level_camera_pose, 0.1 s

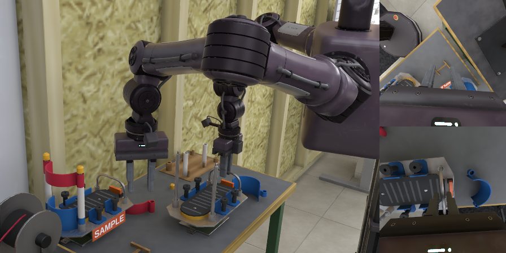R 147 635 1343, 0 100 0, 55 0 84, 16. L -83 482 927, 0 100 1, -97 0 -23, 32. Base. Camera 760, 2 34 94, 100 -5 0
R537659586500600500555500584016 L479621482500600501403500477032 B500500500

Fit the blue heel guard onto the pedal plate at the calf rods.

R537657586
